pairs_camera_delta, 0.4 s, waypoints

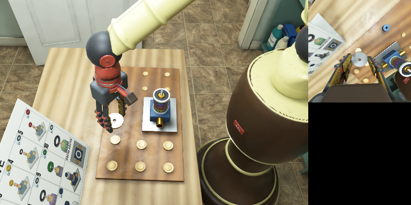R -122 47 854, -4 60 80, 64 -60 48, 54. Camera 864, 4 -60 -80

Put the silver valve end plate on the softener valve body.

position x=+65 y=-60 z=-7 rotation rx=+0.3 ry=+0.1 rz=+0.0 grip=-9
